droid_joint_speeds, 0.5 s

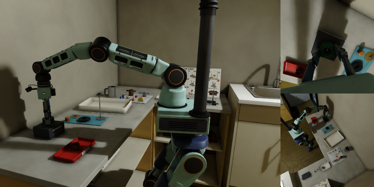R joints -12 66 -30 50 29 70 142, 700 0 96, -1 0 -100, 44 -90 0, 57. Torso joints 377. Camera 81 944 494, 11 -96 -24, -99 -12 1

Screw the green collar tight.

[-0.06, 0.02, -0.14, 0.03, 0.14, 0.00, 0.90, 0.69, 0.000]
